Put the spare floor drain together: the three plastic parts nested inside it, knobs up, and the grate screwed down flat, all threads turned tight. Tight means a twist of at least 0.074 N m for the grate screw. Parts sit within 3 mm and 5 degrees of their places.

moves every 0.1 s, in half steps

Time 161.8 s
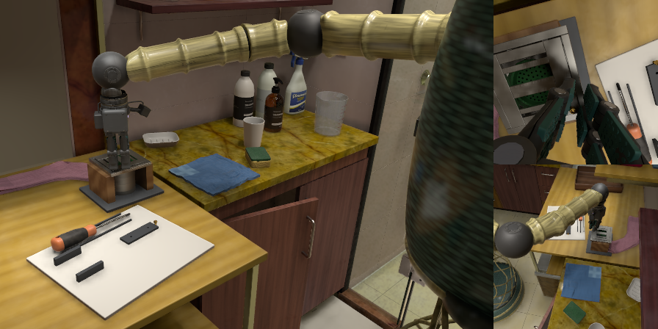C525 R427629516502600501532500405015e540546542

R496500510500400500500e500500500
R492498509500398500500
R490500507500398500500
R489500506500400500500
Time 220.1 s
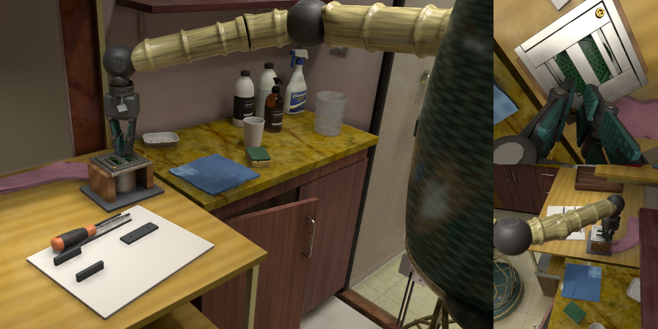C525 R424629539499600498400499505014e541540543

R514500505500398500500
R513500507501398499500
R510500507501398499500
R509498508500398500500e507508507
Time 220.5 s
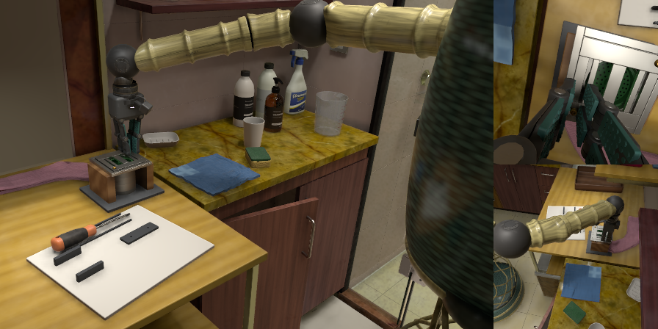C525 R427629541501600499424500435014e542540545

R507498510500398500500
R505500513500400500500
R502500515501400499500
R501500514501398499500
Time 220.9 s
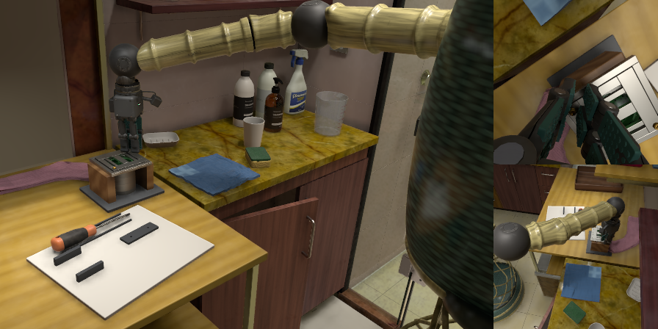C525 R428629544502600500499500400014e543541545

R498500511500398500500
R495500512500398500500
R492500512500398500500
R489500509500400500500
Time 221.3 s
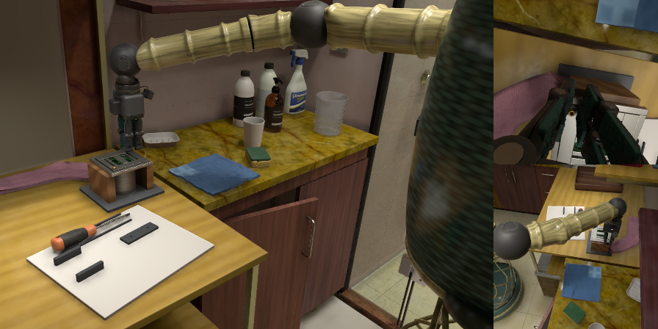C525 R427629546501600501561500421014e543541545

R489500506500400500500
R487498505501398501500
R486498503501398501500
R486500498501398499500
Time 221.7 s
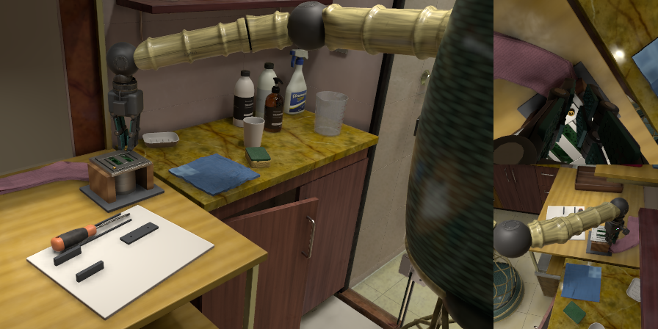C525 R424629548499600502600501494014e541542543

R487500496501400499500
R486500495500400500500
R488498492501398501500e498510496
R491500489501398501500
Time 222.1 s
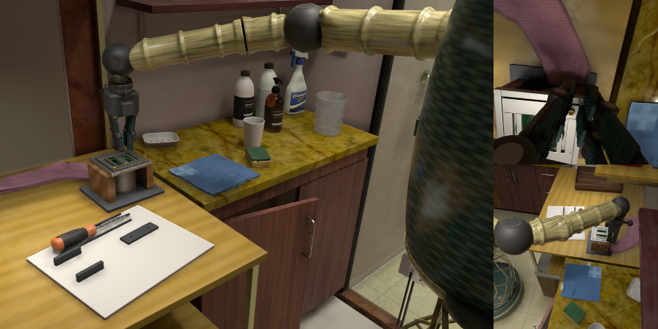C525 R422629547499600501583500556014e539543541

R493500490500404500500
R494500489500420500500
R497500492500442500500
R500502497500470500500
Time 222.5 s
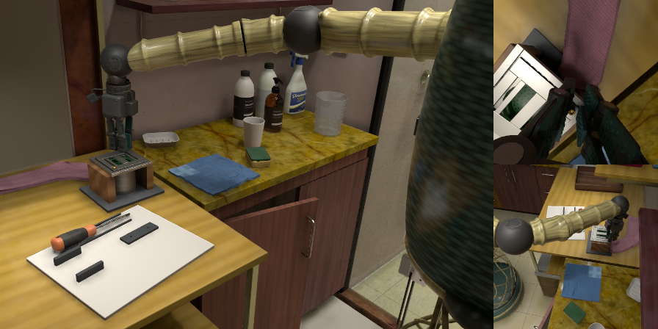C525 R420629545498600500528500596014e539544540

R500502500500490500500
hold
hold
R500500500
R500498500501500501486
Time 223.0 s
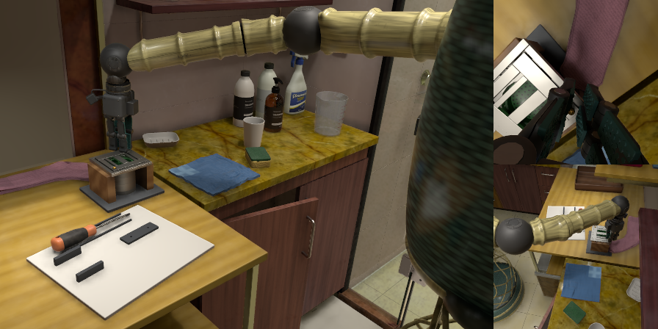C525 R420629545498600500523501597014e538544540

hold
hold
hold
R500496503500504500500
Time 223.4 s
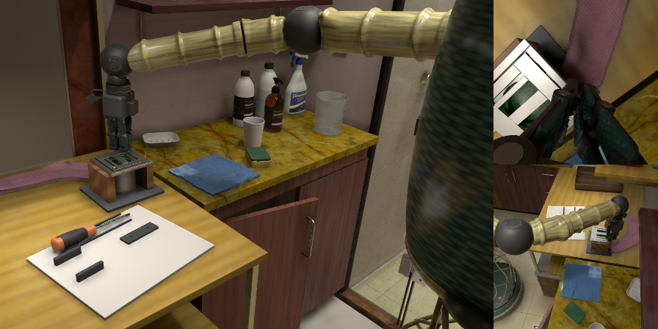C525 R420629544497600500523500597008e539544540

R502496504500522500500
R503496508500544500500
R505496510500570500500
R508496512500590500500
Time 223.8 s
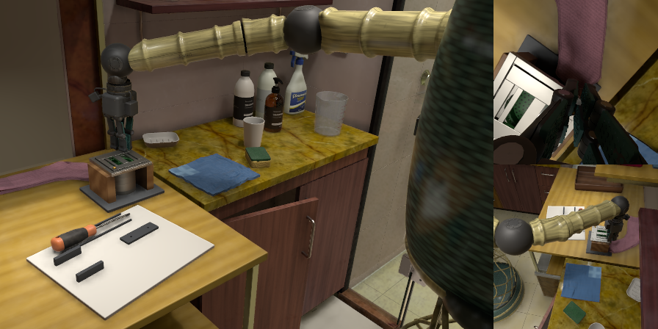C525 R421629546497600501552501586008e539544541

R510496512500600500500
R510496509501602499500
R512496508501602499500
R514496505500602500500
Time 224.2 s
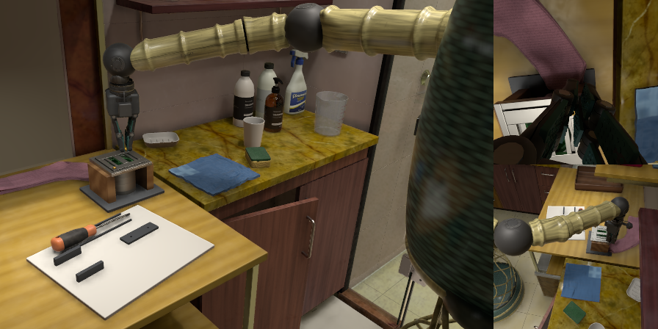C525 R423629547499600502593500537007e540542542

R514496502500604500500e510500509
R514498499500604500500
R513498498500602500500
R513498495500602500500
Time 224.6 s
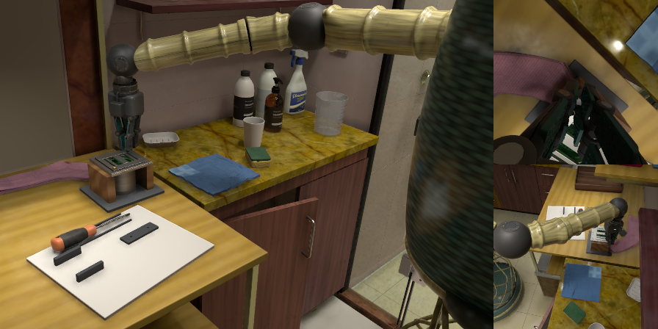C525 R426629547501600502589500455008e542542544

R511498494500604500500
R508498491500604500500
R507498490500604500500
R504498490500604500500
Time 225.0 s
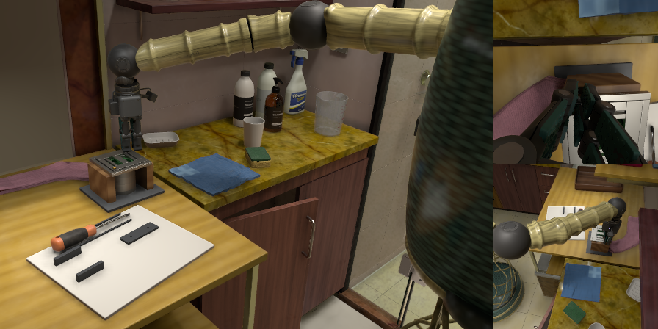C525 R428629545502600501533500406008e543541545

R501498490500602500500
R500498489501604501500e501500501
R497498489501604501500e500502500
R494498492500604500500e496502496
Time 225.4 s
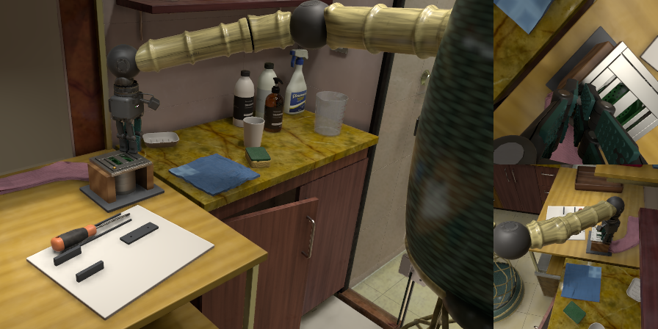C525 R427629542502600500460500408008e543541545

R491498492500604500500e493500493
R490498493500604500500e493500493
R487498496500606500500
R487498499501608501500
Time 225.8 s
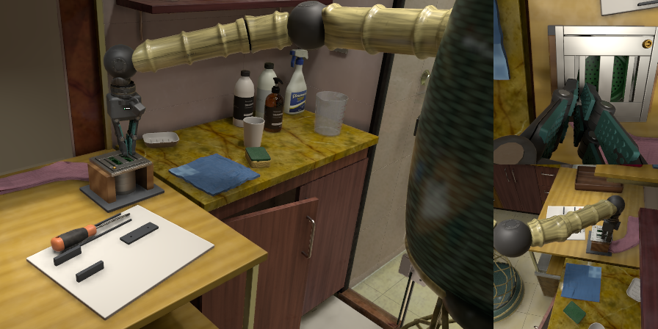C525 R425629540501600498407500462008e541541543

R486498501501608501500
R486498503501608501500
R486498506501608501500
R489498509501608501500
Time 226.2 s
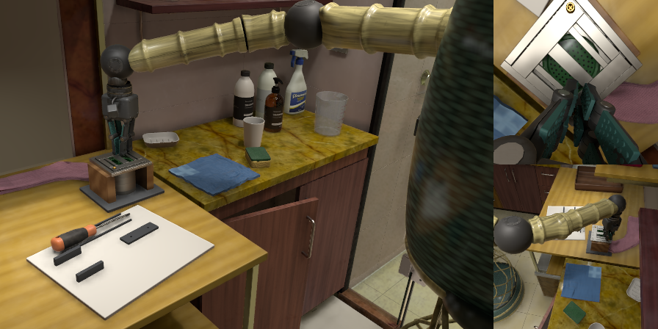C525 R422629540499600498408500540008e539541541

R491498510501604501500
R492498512500598500500
R495498512500580500500
R498498509501556501500e501502501
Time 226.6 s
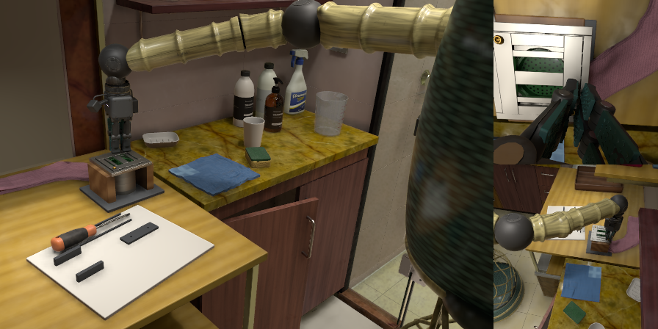C525 R420629542498600498455501589008e537540540

R500498506501530501500
hold
hold
R501498501501500499510
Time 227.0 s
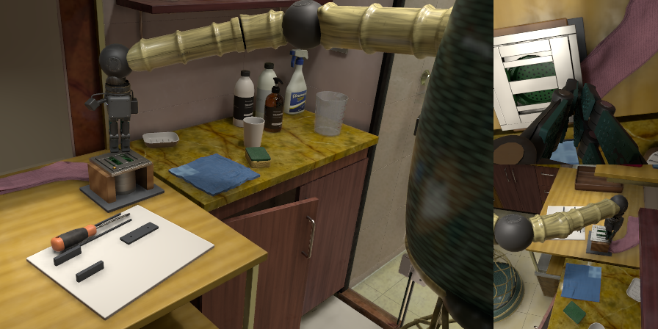C525 R420629542498600499466500594008e538541540

R500500500501498499507
R500500497500480500500
R501500493500458500500
R505500491500430500500
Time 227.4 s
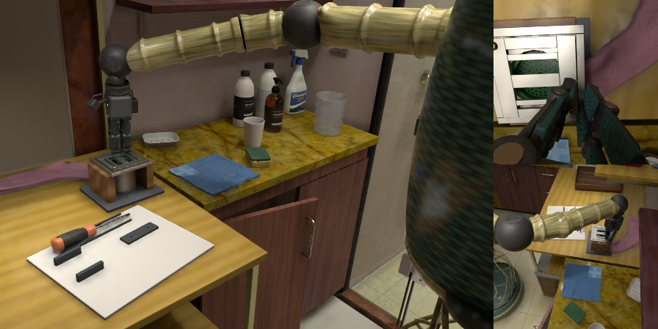C525 R420629542498600499457500590015e538541540

R509500490500410500500
R511500491500400500500
R511500494500396500500
R513500495500394500500
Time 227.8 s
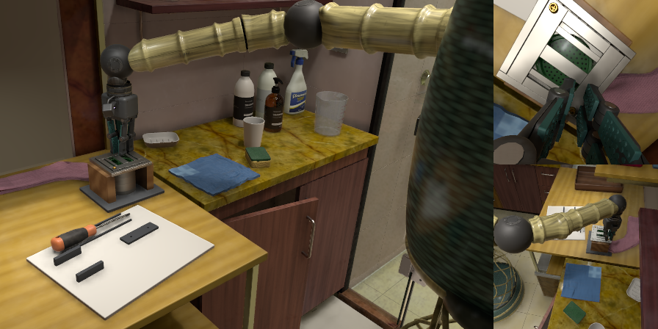C525 R422629540499600498410500544015e539541541

R514500497500394500500
R513500501500394500500
R513500504500394500500
R512500505500394500500
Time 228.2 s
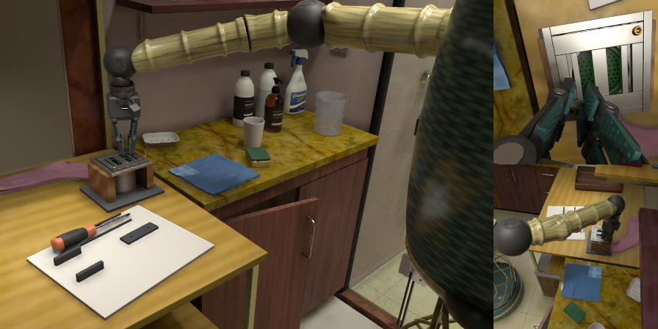C525 R425629540501600498409500458015e541540543

R512500508500396500500e509504508
R510500509500398500500e509510508
R506500511500400500500
R503500511501398499500
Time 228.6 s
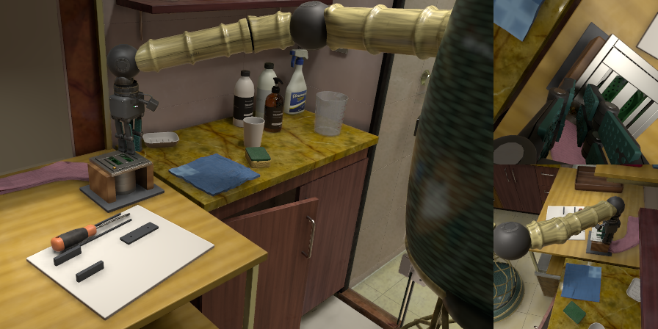C525 R427629542502600499463500407015e543542545

R502500513501398499500
R500500511500400500500
R498500511500400500500
R495500512500398500500
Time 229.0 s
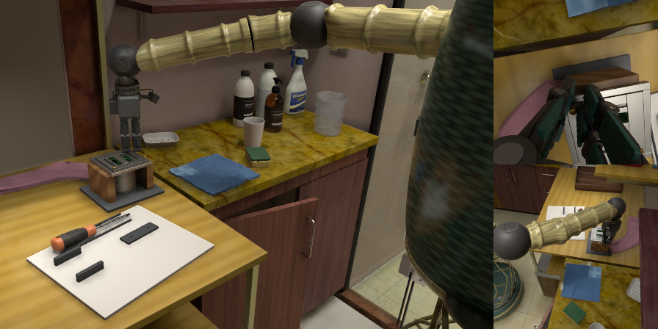C525 R427629545502600501537500407015e543541545

R492500512501398499500
R490500507501400499500
R489500506500400500500
R487500505500398500500
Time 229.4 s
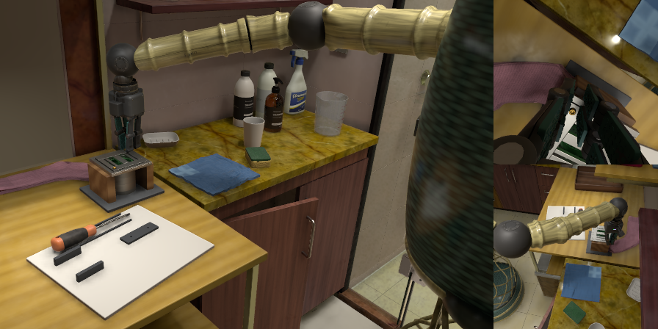C525 R425629547501600502591500458015e542542544

R489500503500398500500
R487500499501398499500
R486498498503398500500
R487498493501398501500
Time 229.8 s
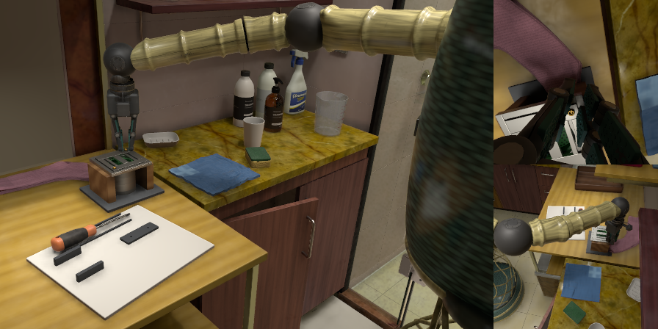C525 R423629548500600502597500523015e540542542

R488500492500400500500
R493500490500400500500
R494500489500404500500e497510497
R494498492501422499500
